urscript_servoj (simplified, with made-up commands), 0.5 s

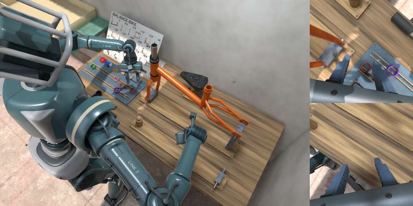R joints 88 107 -105 120 -85 57 -37, 317 -426 198, 26 26 -93, 71 -70 0, 54. L joints 69 17 -82 78 -91 83 -95, 454 10 152, -23 -22 -95, -47 88 -9, 47. Torso joints 400. Base. Camera -114 -582 1106, 45 35 -82, 61 -79 0
right: servoj([1.5290, 1.8648, -1.8310, 2.0935, -1.4829, 0.9921, -0.6447])
right: rq_move(131)
left: servoj([1.2118, 0.3050, -1.4372, 1.3560, -1.5947, 1.4515, -1.6525])
left: rq_move(146)
set_torso([0.400])
set_base([0.000, 0.000, 0.0000])

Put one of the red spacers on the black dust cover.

left: servoj([1.1930, 0.2397, -1.5395, 1.2616, -1.6709, 1.4681, -2.0002])
